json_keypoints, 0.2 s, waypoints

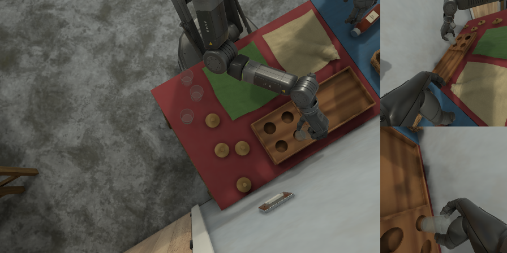R 607 -212 896, 17 -37 -91, 91 42 0, 43, tips 15 18 124, 24 75 125, 6 77 125, -10 42 56, -22 42 51. L 375 184 977, 0 0 -100, -79 61 0, 68, tips 15 -6 124, 24 -88 125, 6 -88 125, -10 -40 67, -21 -39 60. Base. Camera 454 -646 2057, -12 11 -99, 66 75 0
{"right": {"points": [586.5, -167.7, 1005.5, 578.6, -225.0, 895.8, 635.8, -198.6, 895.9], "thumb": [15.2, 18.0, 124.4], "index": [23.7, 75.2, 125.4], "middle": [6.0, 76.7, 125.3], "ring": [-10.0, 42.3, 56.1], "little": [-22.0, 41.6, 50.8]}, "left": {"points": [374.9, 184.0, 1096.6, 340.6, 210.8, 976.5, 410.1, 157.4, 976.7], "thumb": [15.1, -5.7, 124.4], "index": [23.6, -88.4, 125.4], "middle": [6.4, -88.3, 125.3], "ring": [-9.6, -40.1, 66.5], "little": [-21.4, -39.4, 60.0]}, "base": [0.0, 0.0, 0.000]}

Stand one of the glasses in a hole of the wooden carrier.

{"right": {"points": [588.7, -166.2, 972.7, 587.3, -220.5, 862.9, 631.4, -200.1, 863.1], "thumb": [16.1, 37.9, 121.0], "index": [22.7, 65.8, 123.9], "middle": [5.9, 66.1, 123.0], "ring": [-10.5, 41.8, 56.7], "little": [-21.7, 41.6, 50.6]}, "left": {"points": [374.5, 184.6, 1096.5, 340.6, 210.8, 976.2, 410.0, 157.7, 976.9], "thumb": [15.3, -5.4, 124.4], "index": [24.0, -88.7, 125.4], "middle": [6.1, -88.0, 125.3], "ring": [-9.8, -40.2, 66.2], "little": [-21.2, -39.4, 60.1]}, "base": [-0.3, -0.2, 0.000]}
